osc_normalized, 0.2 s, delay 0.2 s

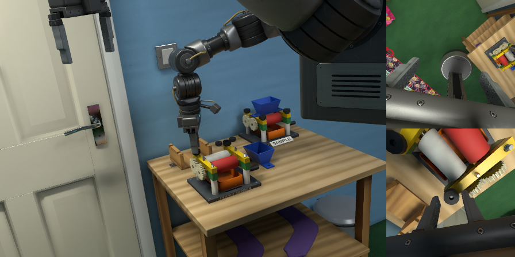R 588 -169 130, 0 -1 -100, -44 90 -1, 40. L 556 225 518, 0 0 -100, 0 -100 0, 110. Base. Camera -55 778 611, 53 -78 -34, -84 -52 -12

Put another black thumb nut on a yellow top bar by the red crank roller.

[0.019, -0.197, 0.019, -0.040, 0.061, 0.215, 0.28, 0.000, 0.000, 0.000, 0.000, 0.000, 0.000, -1.00, 0.000, 0.000, 0.000]
